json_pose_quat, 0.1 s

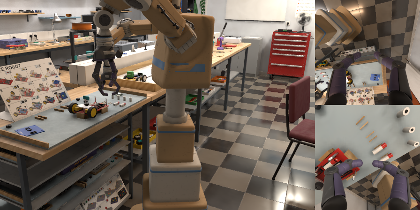R 357 -292 75, -3 1 -100, -94 -34 2, 21, tips 0 -19 130, 0 19 131. L 308 308 301, 0 -1 -100, 63 78 0, 31, tips 0 24 146, 0 -23 147. Base. Camera 181 1412 588, -6 -95 -32, -100 6 2
{"right": {"position": [0.357, -0.292, 0.075], "rotation": [0.005, 0.819, -0.574, -0.015], "gripper": 0.021, "thumb": [0.000, -0.019, 0.130], "index": [0.000, 0.019, 0.131]}, "left": {"position": [0.308, 0.308, 0.301], "rotation": [0.001, 0.332, 0.943, -0.003], "gripper": 0.031, "thumb": [0.000, 0.024, 0.146], "index": [0.000, -0.023, 0.147]}, "base": [0.000, 0.000, 0.000]}

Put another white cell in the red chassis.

{"right": {"position": [0.344, -0.303, 0.072], "rotation": [0.012, 0.714, -0.699, -0.038]}, "left": {"index": [0.000, -0.024, 0.147]}}
